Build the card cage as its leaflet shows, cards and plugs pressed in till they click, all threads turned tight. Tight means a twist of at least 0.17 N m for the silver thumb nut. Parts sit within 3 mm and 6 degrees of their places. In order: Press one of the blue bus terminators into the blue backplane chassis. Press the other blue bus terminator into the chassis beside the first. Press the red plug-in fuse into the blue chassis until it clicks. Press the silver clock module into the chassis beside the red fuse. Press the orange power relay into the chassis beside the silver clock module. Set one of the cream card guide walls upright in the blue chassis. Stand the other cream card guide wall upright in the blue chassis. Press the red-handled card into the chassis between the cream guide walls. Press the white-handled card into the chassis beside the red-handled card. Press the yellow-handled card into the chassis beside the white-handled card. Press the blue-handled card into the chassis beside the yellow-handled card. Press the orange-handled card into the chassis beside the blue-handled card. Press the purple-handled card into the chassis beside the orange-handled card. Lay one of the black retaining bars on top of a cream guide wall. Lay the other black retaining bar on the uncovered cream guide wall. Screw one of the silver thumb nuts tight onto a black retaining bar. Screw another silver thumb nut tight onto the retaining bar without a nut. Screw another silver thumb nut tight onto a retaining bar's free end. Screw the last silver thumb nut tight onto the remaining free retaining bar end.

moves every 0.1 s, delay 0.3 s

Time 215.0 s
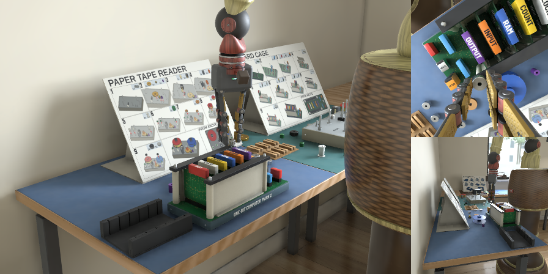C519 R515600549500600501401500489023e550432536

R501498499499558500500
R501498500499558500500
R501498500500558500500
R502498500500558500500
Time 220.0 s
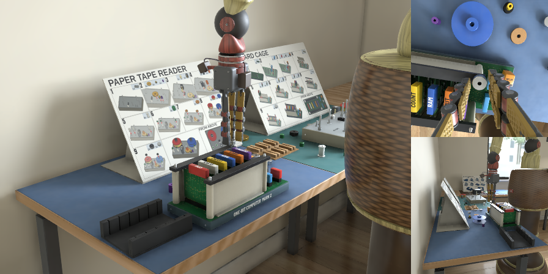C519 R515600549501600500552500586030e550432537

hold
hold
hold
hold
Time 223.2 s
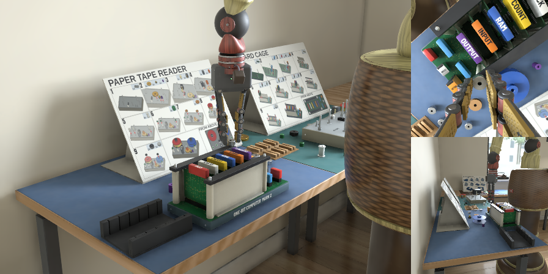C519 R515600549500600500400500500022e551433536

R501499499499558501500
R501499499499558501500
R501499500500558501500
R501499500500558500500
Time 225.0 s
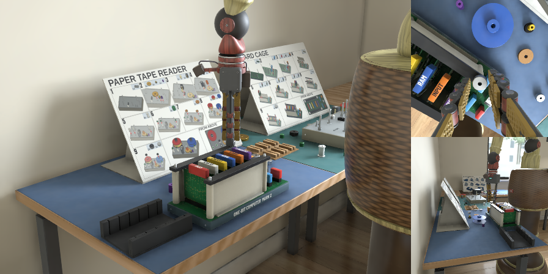C519 R515600548501600500510500600029e551433536

R501498500500445500500
R501498500500445500500
R501498500500445500500
R502498500500445500500
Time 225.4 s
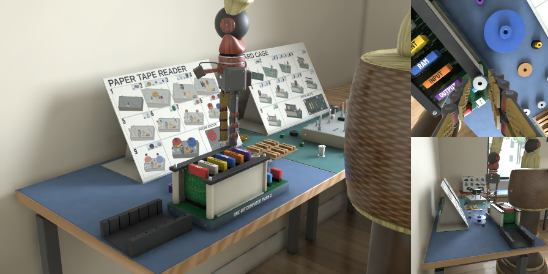C519 R515600548501600500461500592029e551433536

R502499500500445500500
R502499500500445500500
R502499500500444500500
R501498501500444500500
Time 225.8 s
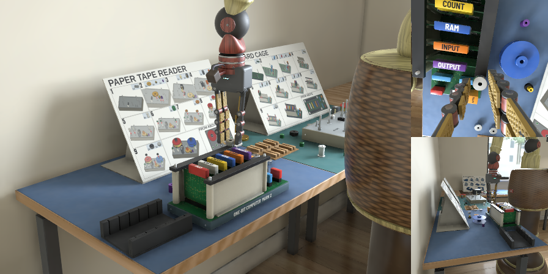C519 R515600548500600501407500536029e551433536

R501498501500445500500
R502498500500445500500
R502499500500445500500
R502499500500445500500
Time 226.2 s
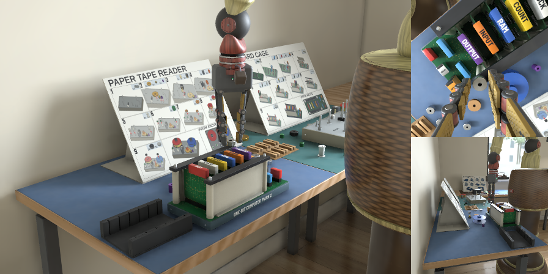C519 R515600549500600500409500459029e551432536

R501498500500445500500
R501498500501445500500
R501498501501445500500
R502499500500457500500
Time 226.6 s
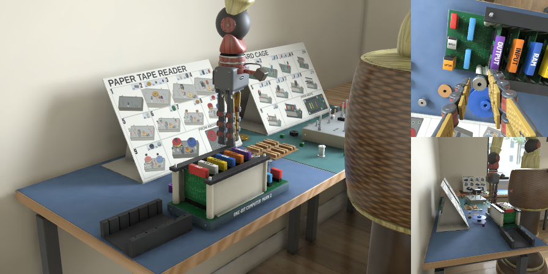C519 R515600548500600500456500410029e551433537

R501498500500478500500
hold
R501498500500499500500
R502499500500500500471
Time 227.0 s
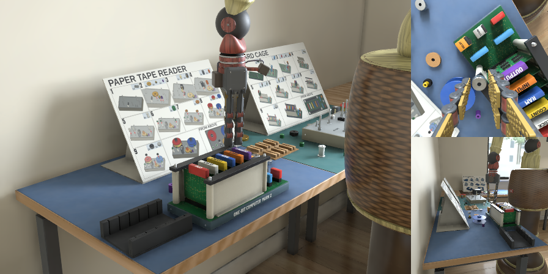C519 R515600548500600500532500405029e551433536

hold
hold
hold
hold
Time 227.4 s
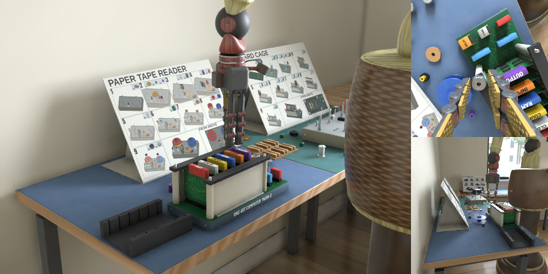C519 R515600549500600500534500406029e551433536

hold
hold
hold
hold
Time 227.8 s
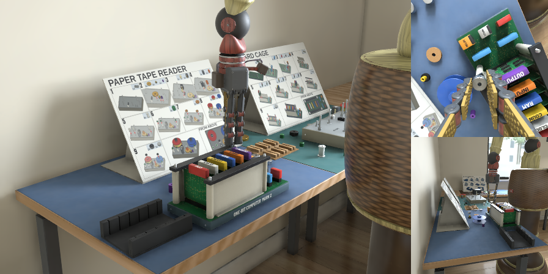C519 R515600549500600500533500406023e551433536

hold
R502498500500512500500
R502498500499533500500
R502498499499549500500
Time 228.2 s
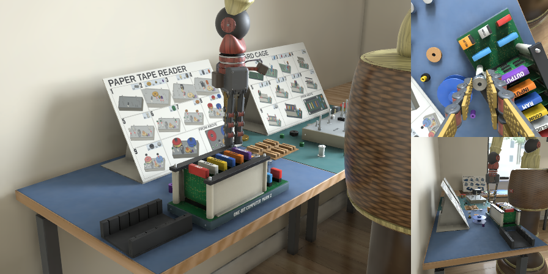C519 R515600549500600500533500406022e551433536

R502498499499554500500
R502498499499555500500
R502498499500555500500
R502498500500555501500
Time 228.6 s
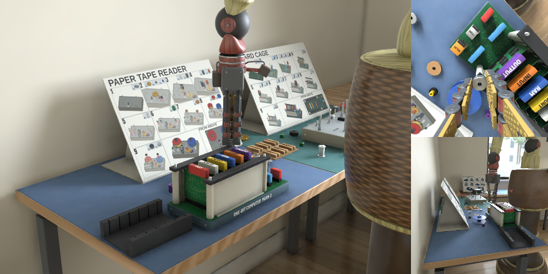C519 R515600549500600500494500400022e551433536

R502498500500556501500
R502498500499556501500
R502498500499555501500
R502498500499555501500
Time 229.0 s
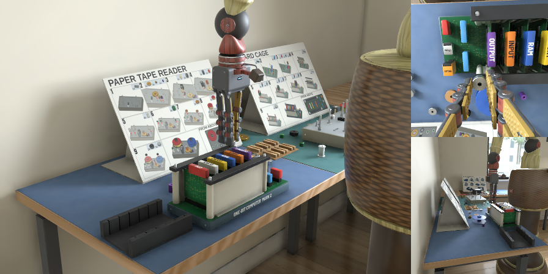C519 R515600549500600501419501442022e551433536

R502498500500556500500
R502498500500556500500
R502498500500556500500
R502498500500556500500
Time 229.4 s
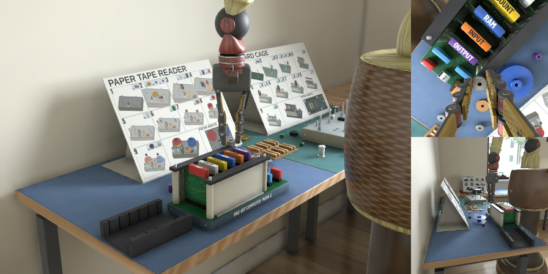C519 R515600549500600500401500517022e551433536

R502498500500557500500
R502498500500557500500
R502498500500557501500
R502499500500545501500
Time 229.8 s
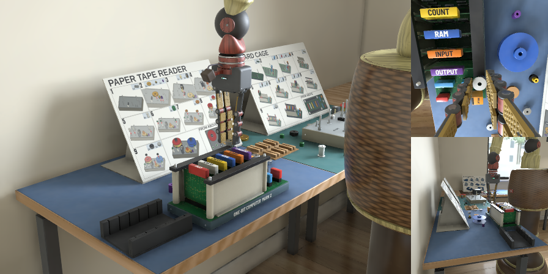C519 R515600548500600500442500582023e551433536

R502499500500524500500
hold
hold
R502498500500501500510
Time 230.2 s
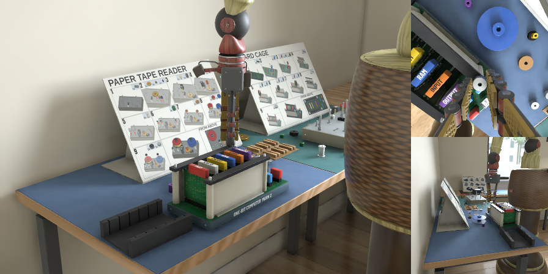C519 R515600549500600500507500600022e551433536

R502498500500501500508
hold
hold
hold
hold
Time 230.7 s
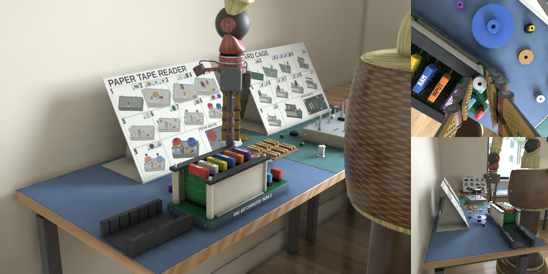C519 R515600549500600500509500600023e551433536

R500497500
R501488500
R503479502500497500503
R509478511500485500500
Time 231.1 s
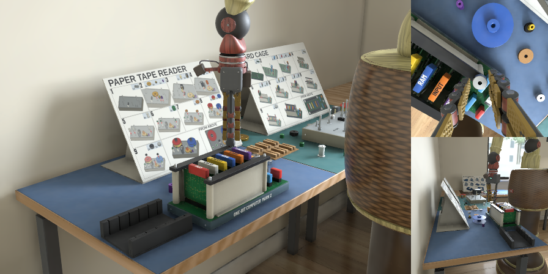C519 R515600548500600500510500600030e551433536

R517484520500472500500
R521493526500464500500
R521501527500461500500
R520506526500460499500
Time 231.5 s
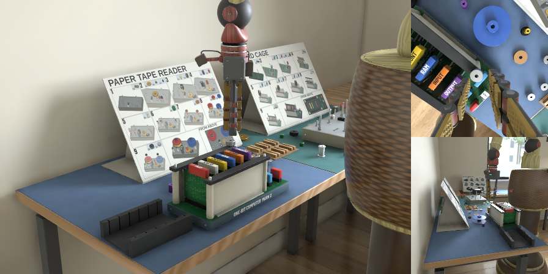C519 R517593551500600500496500600033e555428536

R518507524501460500500
R517507522501461500500
R517507522501461500500
R517507523501460500500
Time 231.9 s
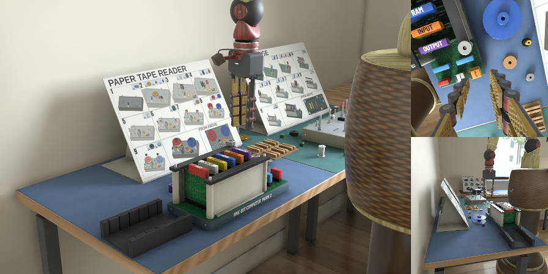C519 R526595563500600499438500578033e560428545

R518508523501460500500
R518507523501460500500
R518505523501460500500
R519504525501460499500
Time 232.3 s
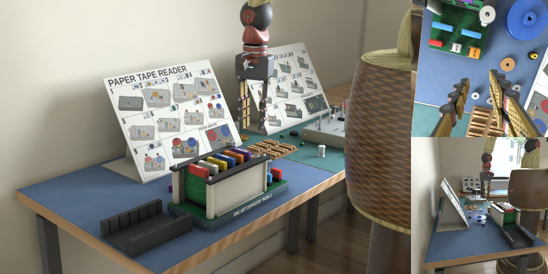C519 R532598571500600500408500539033e562430551

R520505526501461499500
R520510526500461500500
R518515523500464500500
R512519515501477500500
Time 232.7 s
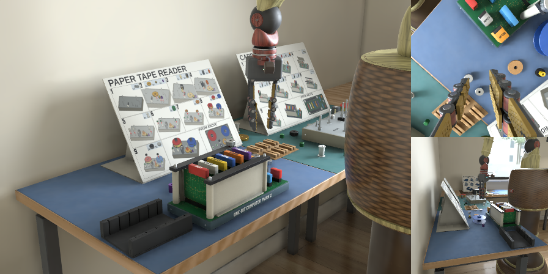C519 R540601583500600500403500476033e566433561

R505519506501490500500
R501512500
hold
hold
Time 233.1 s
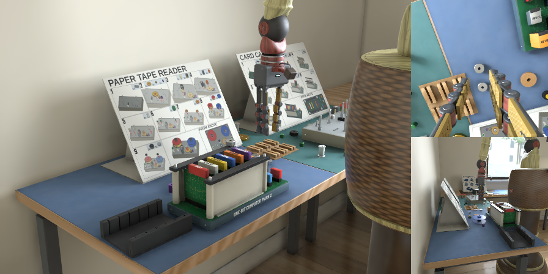C519 R545609590500600499417499444033e567439568

hold
hold
hold
R500499500
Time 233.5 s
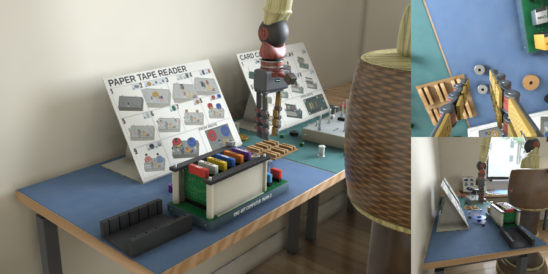C519 R545610589500600500417500444033e567440568

R500499500
hold
R501499500
hold
hold
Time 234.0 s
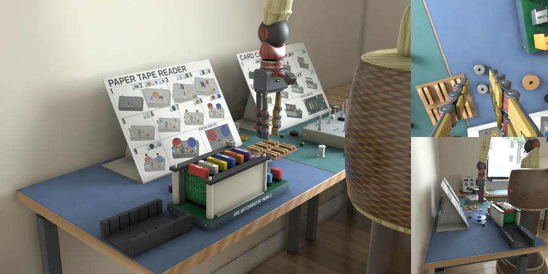C519 R545610589500600500417500444033e566440568

R501508499
R501518499
R502527499
R501528500
R501526499
R501520500
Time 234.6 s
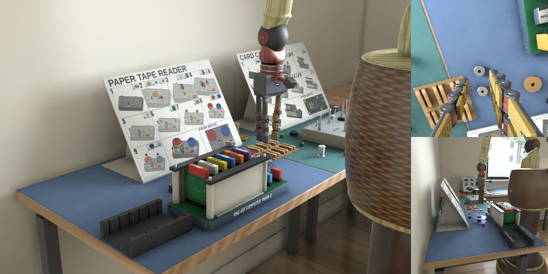C519 R545616589500600500417500444033e564447571

R502516499
R501512499
R501507500
hold
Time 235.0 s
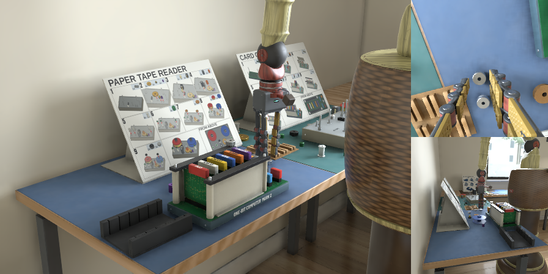C519 R545627589500600500417500444033e561455574

hold
hold
hold
R500498499500500500466
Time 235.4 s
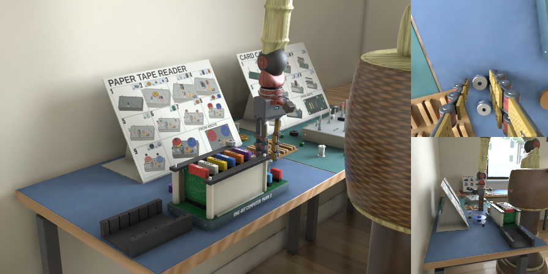C519 R545630589500600500417500444033e560457574

hold
hold
hold
hold
hold
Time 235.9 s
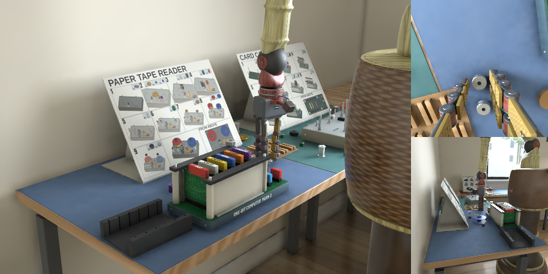C519 R545629589500600500417500444033e560457574

hold
hold
hold
hold
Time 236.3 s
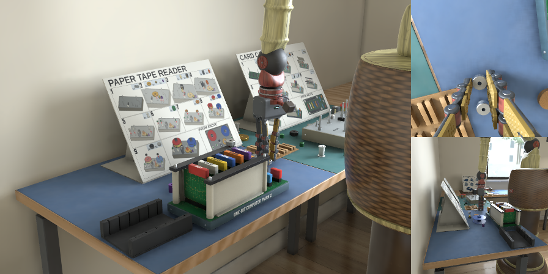C519 R545629589500600500417500444023e560457574

R501497500
R501488499500498500500
R501478497500494500500
R500472491500481500500
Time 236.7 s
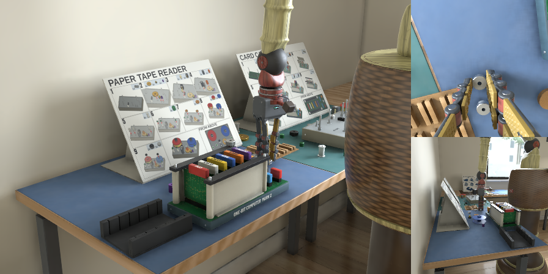C519 R545629589500600500417500444023e560457574

R500472485500467500500
R499474481500460500500
R498477479500460500500
R498481478500460499500
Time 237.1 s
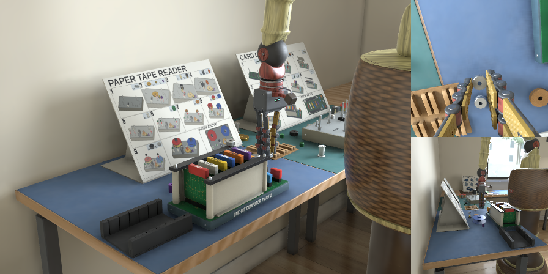C519 R545621587500600500429500430022e562448569

R498483478500460499500
R498483478500460500500
R498484479499460500500
R499485479499459500500
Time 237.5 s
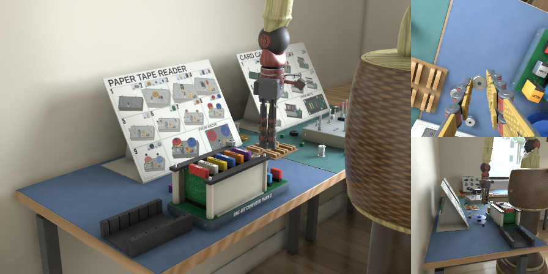C519 R544612578500600500480500402022e563440561

R500485479500459500500
R500485479500460500500
R499485479500460500500
R499486479500460500500
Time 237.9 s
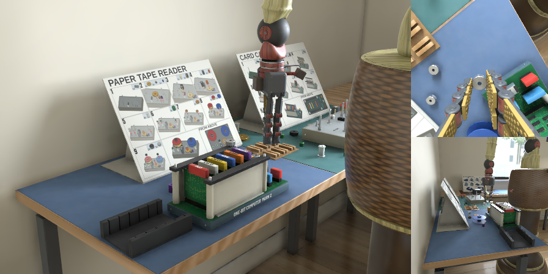C519 R543606569500600500537500407022e563434554

R499487479499459500500
R499487479499460500500
R498487478500460500500
R498488477500459500500
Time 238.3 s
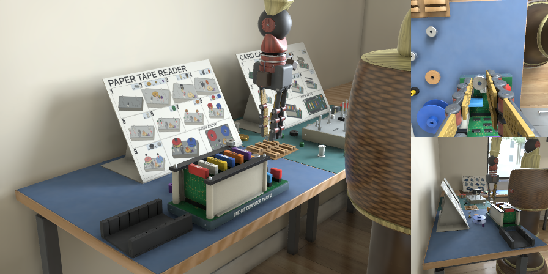C519 R542601560500600501582500443022e564429546

R497489476500459500500
R496490476500460500500
R496490475500460500500
R495491474499460500500
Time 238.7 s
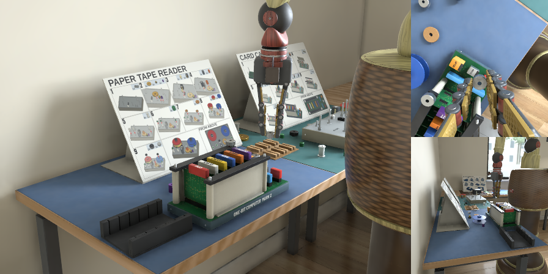C519 R540596551500600501600500499022e564425538

R494492473499460500500
R494495471499460500500
R493499471500462500500
R495508479500473500500
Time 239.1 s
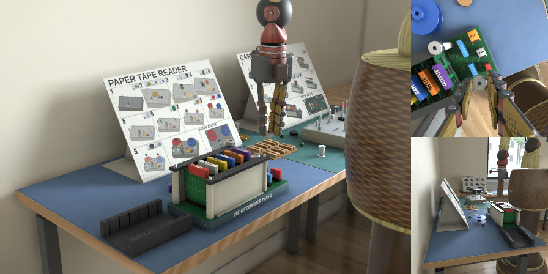C519 R538593540500600501584500554022e564422530

R498515489499486500500
R501512497
hold
hold
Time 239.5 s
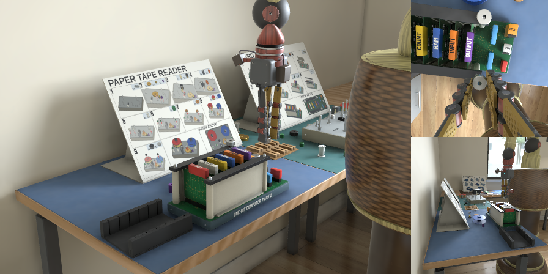C519 R535593530500600501553499585022e562423525

hold
hold
hold
R500502500
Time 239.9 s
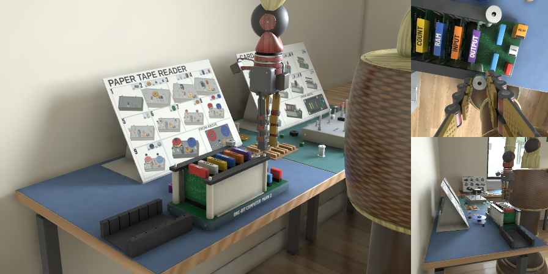C519 R535597530500600500550500587022e559425525

R501505500
R502507500
R502506500500504500500
R501503500500523500500
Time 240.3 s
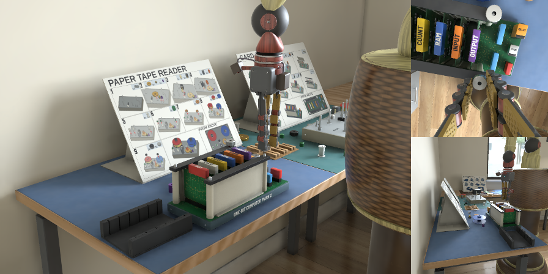C519 R535598530500600500550500587022e558427525

R501502500500543500500
R501501500500555500500
R501501500500557501500
R501501500500558501500
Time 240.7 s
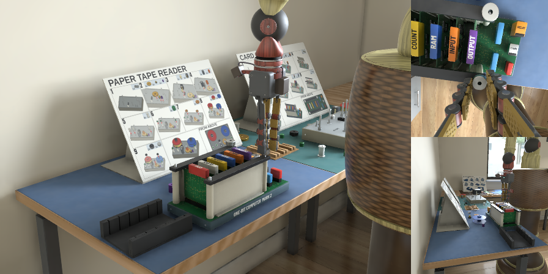C519 R535599530500600500567500574022e557428525

R501501500500558500500
R501501500499558500500
R501501500500558501500
R502501500500558501500
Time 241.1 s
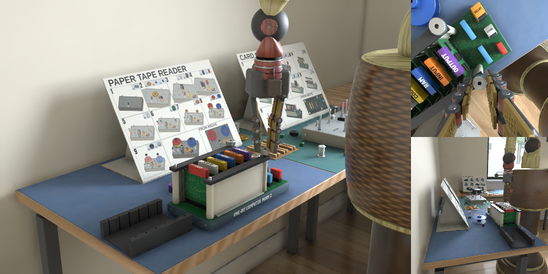C519 R535599530500600501600500502022e557428525

R502501500500558501500
R502501500499558501500
R502501500499557500500
R502501500500558500500
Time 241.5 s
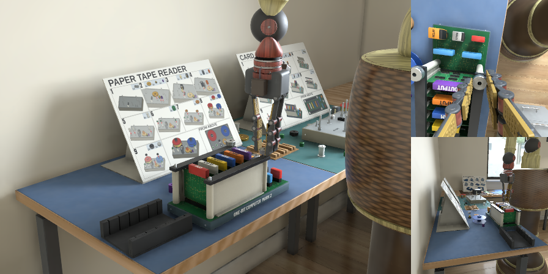C519 R535599530500600501570500428022e558428525

R502501500500558500500
R502501500500558501500
R502501500500558501500
R502501499499558501500
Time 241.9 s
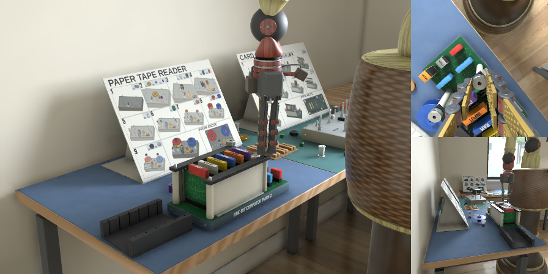C519 R535599530500600501495501400022e558428525

R502501499499558501500
R502501499500557500500
R502501499500557500500
R502501499499558501500
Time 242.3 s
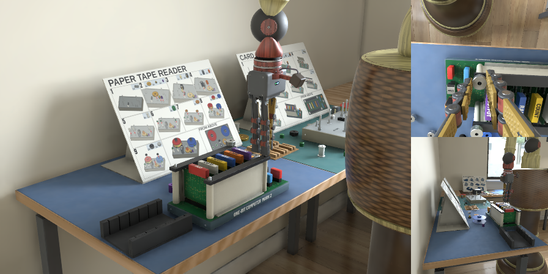C519 R535599530500600500423500436022e559428525

R502501499500558501500
R502501499500558501500
R502501499500558501500
R501501499500558501500
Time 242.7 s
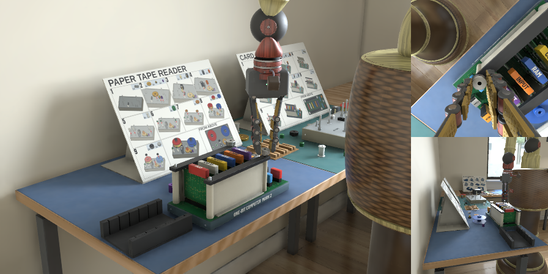C519 R535599530501600500401501512022e559428525

R501501499500558501500
R501501499500558501500
R501501499500554501500
R501501499500535501500
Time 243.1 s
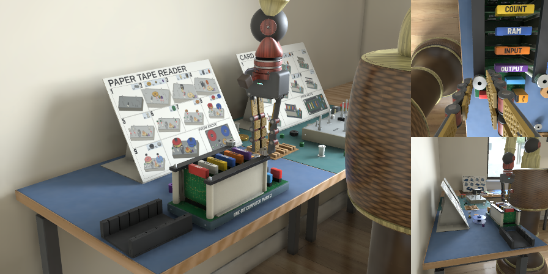C519 R535599530501600500433500574022e560429525

hold
R501501500500503500500
hold
hold
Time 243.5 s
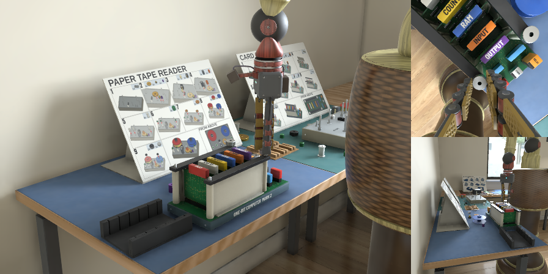C519 R535599530500600500498500600022e561429524

R501501500500500501510
R501501500500500500507
R501501499500500500500
hold
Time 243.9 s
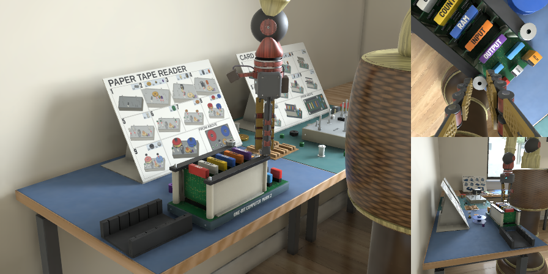C519 R535599530501600500499500600022e561429525

hold
R502498501
R502498501500496501500
R501498501500478500500
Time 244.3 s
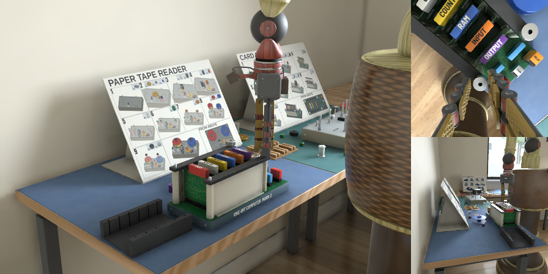C519 R535600530501600500499500600030e560429524

R501498500500459500500
R501498500500448500500
R502499500500446500500
R501499501500446500500
